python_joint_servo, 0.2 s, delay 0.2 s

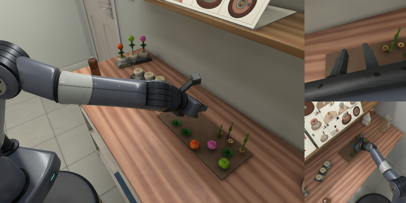R joints -19 44 62 44 33 122, 696 311 116, 54 59 -60, 75 -66 2, 33. Torso joints 274. Base. Camera 653 -194 568, -17 73 -66, 98 19 -4
arm.servo_j([-0.333, 0.760, 1.077, 0.772, 0.583, 2.122])
arm.gripper.move(0.033)
torso.move(0.274)
base.move(0.000, 0.000, 0.000)

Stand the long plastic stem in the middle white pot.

arm.servo_j([-0.190, 0.848, 0.932, 0.753, 0.632, 2.135])
